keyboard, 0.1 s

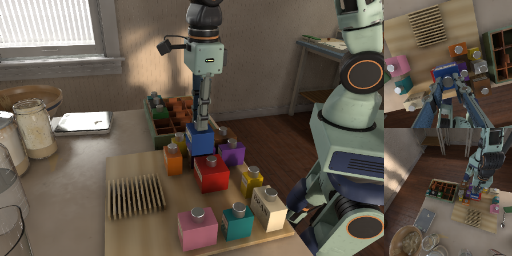R 25 291 565, 0 100 -1, -27 1 96, 25. Base. Camera 480, 1 49 87, 100 -2 0

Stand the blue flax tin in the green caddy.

> a11 w23 x24
